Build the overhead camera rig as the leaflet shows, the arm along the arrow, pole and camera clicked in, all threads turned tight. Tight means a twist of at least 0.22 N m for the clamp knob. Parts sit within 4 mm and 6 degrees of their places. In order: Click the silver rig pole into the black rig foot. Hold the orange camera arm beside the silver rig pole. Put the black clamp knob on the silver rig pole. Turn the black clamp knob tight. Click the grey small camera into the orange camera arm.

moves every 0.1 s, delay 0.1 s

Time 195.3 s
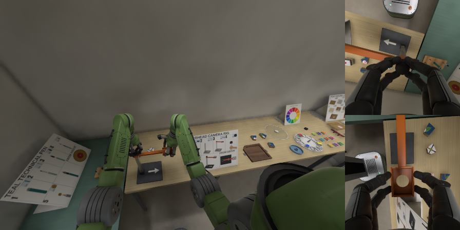C540 R492662355474597496486500599046t518469646i518531646m482531646r482469646e531628288 L442655347500600499404500471005t518511646i518490646m482488646r482512646e446608272

L500499498500557500500i504515493m504514494r504486494
L500499498500557500500i504515493m504514494r504486494
L500499499500557500500i504515493m504514494r504485494
L500499499500557500500i504515493m504514494r504485494
L500499499500557500500i504515493m504514494r504486494e500498501
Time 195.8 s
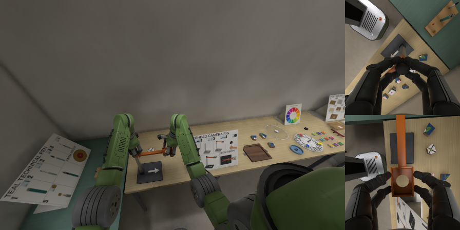C540 R492662355474597496486500599046t518469646i518531646m482531646r482469646e531628288 L442655347499600499429500570005t518511646i518490646m482488646r482512646e446603271

L500499498500557500500i504515493m504514494r504486494
L500499499500558500500t499490495i504515493m504514494r504486494e500499501
L500500499500557500500i504515493m504514494r504485494e499502502
L500499498500557500500i504515493m504514494r504486494
Re499499502 L500499498500557500500i504515493m504514494r504486494e499501502
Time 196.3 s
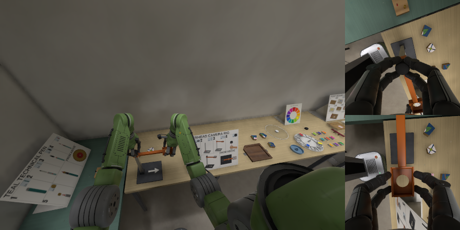C540 R492661355474597496486500599046t518469646i518531646m482531646r482469646e531627288 L442654347499600500537500593005t518510646i518490646m482488646r482512646e446601270

L500499499500557500500i504515493m504514494r504485494
L500499498500557500500i504515493m504514494r504485494
L500499498500557500500i504515493m504514494r504486494
L500499498500558500500i504515493m504514494r504485494
L500499498500547500500i504515493m504514494r504485494
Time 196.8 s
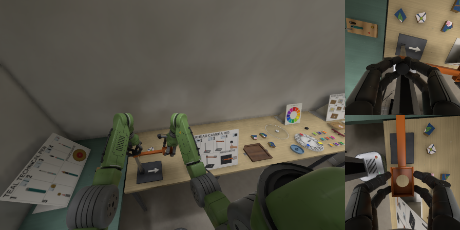C540 R492661355474597496486500599046t518469646i518531646m482531646r482469646e531627288 L442654347499600500599500513005t518511646i518490646m482488646r482512646e446597270

L500499498500524500500i504515493m504514494r504485494
L500499498500507500500i504515493m504514494r504486494
Li504515493m504514494r504486494
Li504515493m504514494r504486494
Lt499494498i502509497m502508497r502492497
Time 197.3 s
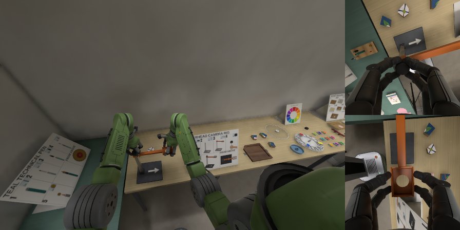C540 R492661355474597496486500599046t518469646i518531646m482531646r482469646e531627288 L442654347500600501598500480005t518511646i518490646m482488646r482512646e446596270

L500499498500498500500t500499500i500501500m500501500r500499500
L500499498500497500500t500501500i500499500m500499500r500501500e499504503
Re499500502 L500500498500497500500t500501500i500499500m500499500r500501500e499507503
Re499498502 L500500498500495500500t500502499i500498499m500499499r500502499e500508503
L500500498500490500500t500502500i500497500m500498500r500503500
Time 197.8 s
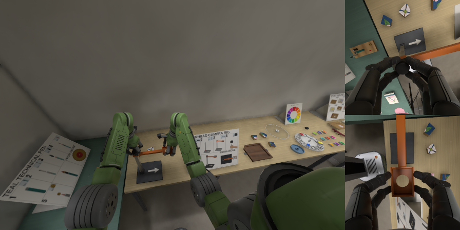C540 R492660355474597496486500599046t518469646i518531646m482531646r482469646e531625288 L442653348500600501599500485010t519513646i518487647m482485646r482514646e446598270

L500500498500478500500t500506500i500493500m500495500r500506500
L500499499500459500500t500507500i500492500m500494500
L500499499500445500500t500506500i500494500m500496500r500503501
L499498499500441500500t500502500i500498500m500499500
L500499498500440500500t500499500
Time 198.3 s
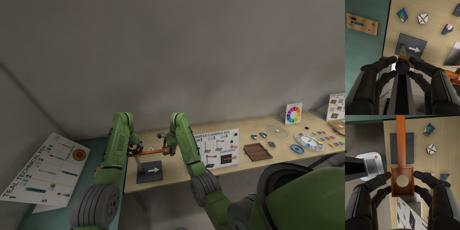C540 R492660355474597496486500599046t518469646i518531646m482531646r482469646e531625288 L442653347500600500581500558025t519521646i518480646m482480646r482520647e446602271

L500498499500439500500i500501500
L500499499500440500500
L500499499500440501500
L500499498500440501500
L500498499501440500500
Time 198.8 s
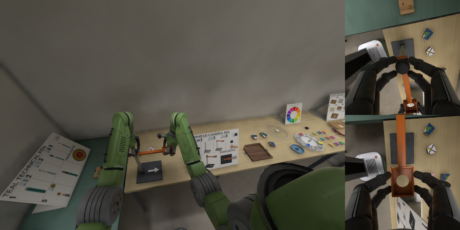C540 R492660355474597496486500599046t518469646i518531646m482531646r482469646e531625288 L442653347499600500482500598023t519519646i518480646m482480646r482520647e446608272

L500499499501440500500
L500500499500440500500
L500500498500440500500e500503503
L500499499500440500500e499497501
L500499498500440500500
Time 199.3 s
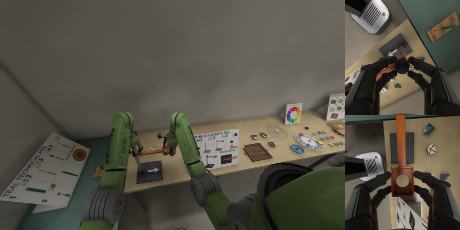C540 R492660355474597496486500599046t518469646i518531646m482531646r482469646e531626288 L442653347499600500407499537023t519519646i518480646m482481646r482520647e446613273

L500500498500439500500e499503504
L500499499500439500500e499500503
L500499499500440500500e499499501
L500499499501440500500e499499501
L500500498501440500500e499500500
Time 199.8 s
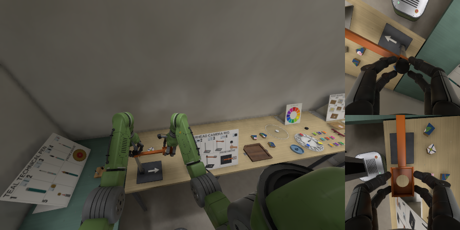C540 R492661355474597496486500599046t518469646i518531646m482531646r482469646e531626288 L442654347500600500435500424023t519519646i518480646m482481646r482520647e446613274

L500500498500440500500e499501501
L500499499500440500500e499501502
L500499499501440500500e500500501
L500499498501439500500
L500499498500450500500
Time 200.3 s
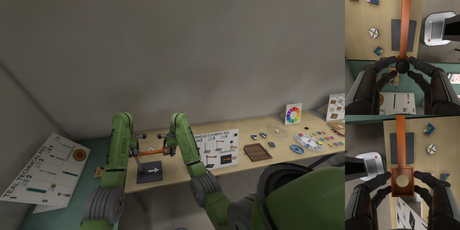C540 R492661355474597496486500599046t518469646i518531646m482531646r482469646e531626288 L442654347500600500540500408023t519519646i518480646m482481646r482520647e446614273

L500499499500475500500
hold
hold
hold
Lt500496501i500505500m500504501r500495500
L500499499500502500500
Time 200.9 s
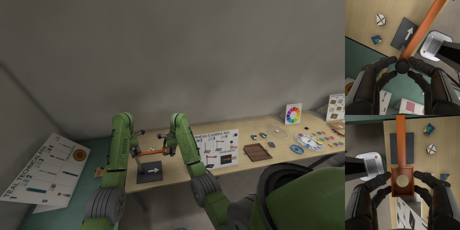C540 R492661355474597496486500599046t518469646i518531646m482531646r482469646e531626288 L442654347500600500559500419023t519519646i518481646m482481646r482520647e446615274

L500499499500503500500t500496500m500504500r500495500
L500499499500504500500t500494500i500505500m500506500r500495500
L500499498500509500500i500505500m500506500r500495500
L500499498500516500500t500495500i500505500m500505500r500494500
L500500498500533500500t500497498i500504498m500504498r500495498
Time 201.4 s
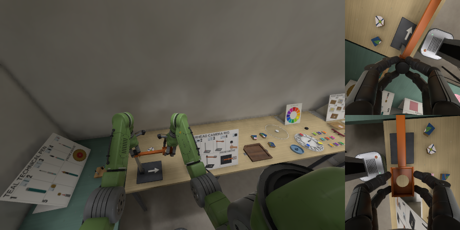C540 R492661355474597496486500599046t518469646i518531646m482531646r482469646e531626288 L442654347500600500553500415011t519513647i518486647m482486647r482514647e446615274

L500500499500550500500t500494497i500511495m500510495r500489495
L500500499500559500500t500490495i500517492m500516492r500483491
L500499499500561500500i500517492r500483492
L500499498500560500500
L500498498500560500500i500516493
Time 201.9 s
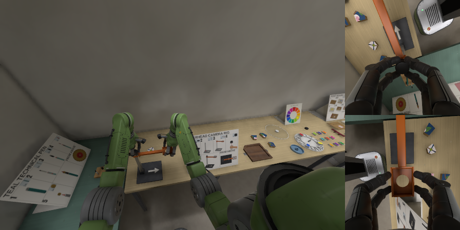C540 R492661355474597496486500599046t518469646i518531646m482531646r482469646e531626288 L442654347500600500457500410007t519510646i518488646m482489646r482512646e446610272

L500498499500560500500t499491496
L500499499500560500500
L500498498500560500500
L500498498500561500500
L500499499500560500500
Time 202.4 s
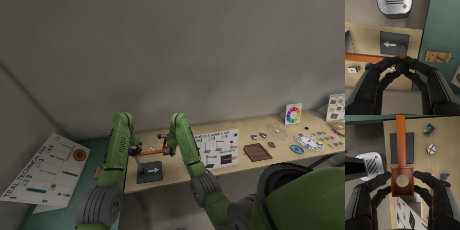C540 R492661355474597496486500599046t518469646i518531646m482531646r482469646e531626288 L442654347500600500401500488007t519510646i518488646m482489646r482512646e446606271

Re499501502 L500499499500560500500e500484500
L500498498500560500500e500491501
L500498498500560500500
L500498499500560500500e500499502
L500499499500561500500e500501502
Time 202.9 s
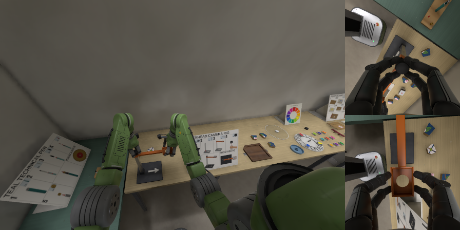C540 R492661355474597496486500599046t518469646i518531646m482531646r482469646e531627288 L442654347500600500456500590007t519510646i518488646m482489646r482512646e446601271

L500498498500560500500
L500498498500560500500e500499501
L500499498500560500500e500501501
L500498498500560500500e500500501
L500498498500560500500e500501501
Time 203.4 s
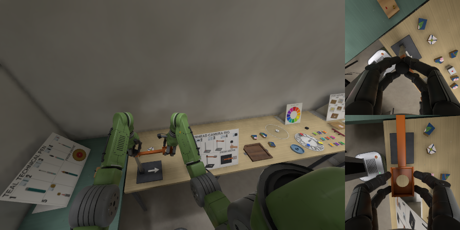C540 R492660355474597496486500599046t518469646i518531646m482531646r482469646e531626288 L442653347499600500562500579007t519510646i518488646m482489646r482512646e446600270

L500499498500561500500
L500498498500561500500
L500498498500557500500
L500498499500535500500
L500498499500513500500
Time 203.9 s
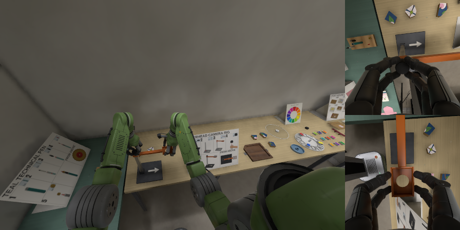C540 R492660355474597496486500599046t518469646i518531646m482531646r482469646e531626288 L442653347499600500599501484007t519510646i518488646m482489646r482512646e446597270

hold
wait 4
L500497498
hold
hold
L501497498500499500500t499493497i500512495m500511496r500488495
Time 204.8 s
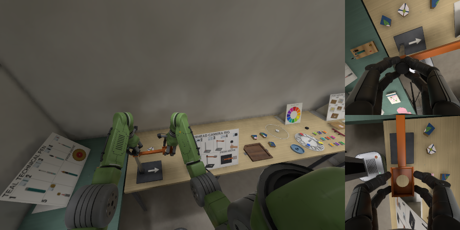C540 R492660355474597496486500599046t518469646i518531646m482531646r482469646e531626288 L442653347500600500598500480007t519510646i518488646m482489646r482512646e446597270

L501497498500498500500t500498499i500504499m500504499r500496499
Re499499502 L500498499500497500500t500501500i500499500m500499500r500501500e499506503
L500498499500496500500t500501500i500499500r500501500
L500498498500492500500t500501499i500498499m500499499r500502499
L500499498501484500500t500502499i500498499m500499499r500502499
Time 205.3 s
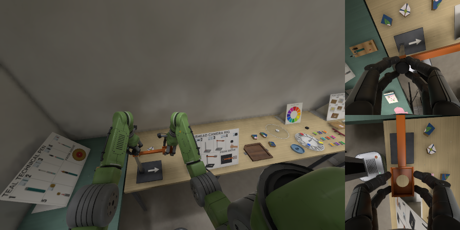C540 R492659355474597496486500599046t518469646i518531646m482531646r482469646e531625288 L442652347500600500599500488011t519513646i518486646m482486647r482514647e446598271

L500500498500466500500t500506500i500495500m500495500r500506500
L500500499500449500500t500507500i500493500m500494500r500506500
L500499499500442500500i500495500r500504500
L500500498500440500500t499502500i500499500m500498500
L500500498500440500500
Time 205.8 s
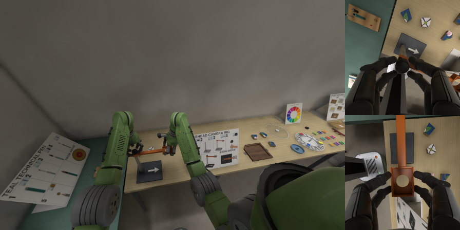C540 R492659355474597496486500599046t518469646i518531646m482531646r482469646e531625288 L442652347500600500572500569025t519520646i518480646m482480646r482519646e446603271

L500499499500440500500m500501500e500507502
L500499499500440501500
L500499498500440501500
L500499499501440500500
L500499499501439500500
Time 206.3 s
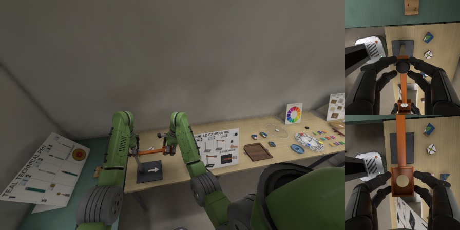C540 R492659355474597496486500599046t518469646i518531646m482531646r482469646e531625288 L442652347499600500469500595024t518520646i518481646m482481646r482520646e446609272

L500500499500439500500
L500500499500440500500e500503503
L500499499500440500500
L500499498500441500500e499500503
L500500498500440500500e499500502
